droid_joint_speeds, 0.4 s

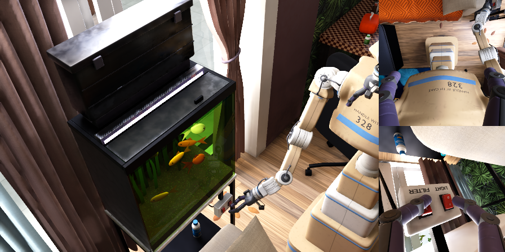R joints 31 3 -28 28 35 -27 -18, 537 -406 711, 58 -52 -63, 81 46 36, 31, tips 0 -24 146, 0 24 147. L joints 157 -15 -127 41 24 114 -14, 284 -11 1394, 0 0 -100, 0 -100 0, 126, tips 0 75 146, 0 -74 147. Torso joints 543. Camera 1317 238 2279, -47 -54 -70, -69 72 -9

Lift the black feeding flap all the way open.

[0.03, 0.00, 0.04, 0.85, 0.28, -0.91, -0.62, 0.74, 0.000, 0.007, -0.002, 0.000, 0.000, 0.000, 0.00, 0.00, 0.00, 0.01, 0.00, 0.00, 0.00, 0.00, 0.000, 0.000, 0.000, 0.000, 0.000, 0.000, 0.000]
